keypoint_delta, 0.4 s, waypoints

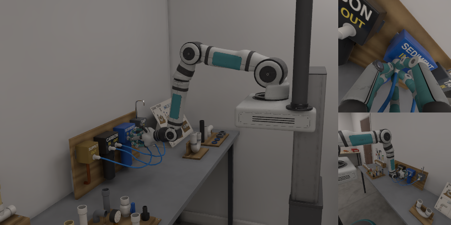R -214 520 1712, -87 22 44, 49 23 84, 6, tips 0 -11 146, 16 -5 142, 2 13 146, -5 7 141, -7 -3 143. Base. Camera 711, -1 22 98, 100 4 0

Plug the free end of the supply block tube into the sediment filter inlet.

R490499504479489464520509537t500538465i462512462m476458445r523467458l540514452 B500500500
